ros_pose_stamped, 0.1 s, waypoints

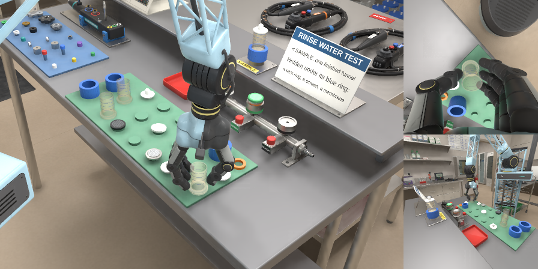R 505 -274 900, -1 4 -100, -29 95 4, 35, tips 0 -30 176, 30 26 178, 0 29 178, -30 26 178. Camera -231 -595 1626, 73 32 -60, 42 -91 4
pose: {position: {x: 0.5049, y: -0.2740, z: 0.8998}, orientation: {x: 0.149, y: -0.989, z: -0.020, w: 0.003}}
gripper: {position: 0.0351}
thumb: {thumb_x: 0.0000, thumb_y: -0.0298, thumb_z: 0.1759}
index: {index_x: 0.0303, index_y: 0.0255, index_z: 0.1780}
middle: {middle_x: 0.0000, middle_y: 0.0286, middle_z: 0.1785}
ring: {ring_x: -0.0303, ring_y: 0.0257, ring_z: 0.1779}

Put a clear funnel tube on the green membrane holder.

pose: {position: {x: 0.5049, y: -0.2741, z: 0.9059}, orientation: {x: 0.149, y: -0.989, z: -0.013, w: 0.001}}
gripper: {position: 0.0195}
thumb: {thumb_x: 0.0000, thumb_y: -0.0234, thumb_z: 0.1743}
index: {index_x: 0.0303, index_y: 0.0224, index_z: 0.1770}
middle: {middle_x: 0.0000, middle_y: 0.0223, middle_z: 0.1766}
ring: {ring_x: -0.0303, ring_y: 0.0222, ring_z: 0.1771}
